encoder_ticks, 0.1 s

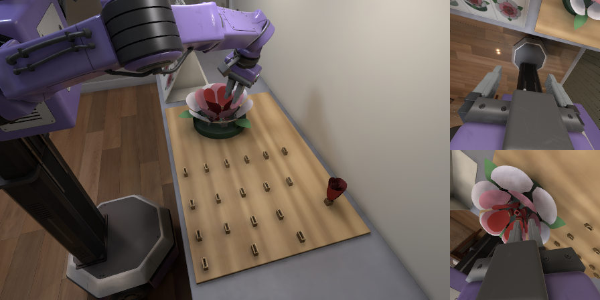R joints 112 22 55 76 -20 -86 19, 548 -93 129, -20 21 -96, 65 -70 -29, 18. L joints 160 40 58 139 -16 -84 99, 270 107 257, 0 0 -100, 0 -100 0, 94. Torso joints 761. Base. Camera 332 -716 557, 21 68 -71, 95 -30 -1
3321,2301,2671,2909,1821,1069,2266,18,3868,2505,2708,3631,1866,1090,3174,94,761,0,0,2048

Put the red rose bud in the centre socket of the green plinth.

3346,2372,2665,2932,1782,1084,2281,45,3867,2501,2709,3630,1866,1092,3175,94,761,0,0,2048
